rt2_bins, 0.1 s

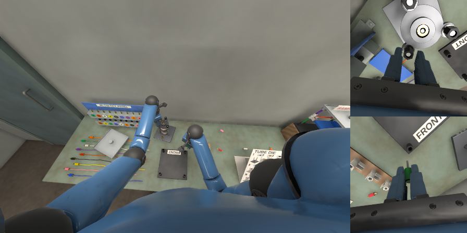R 376 -156 176, 9 2 -100, 73 68 8, 13. L 591 30 180, 0 0 -100, -93 -37 0, 26. Base. Camera 102 -14 901, 58 -11 -81, -19 -98 0

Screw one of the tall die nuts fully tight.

0 128 128 128 128 128 128 255 128 128 127 128 128 123 185 128 128 128
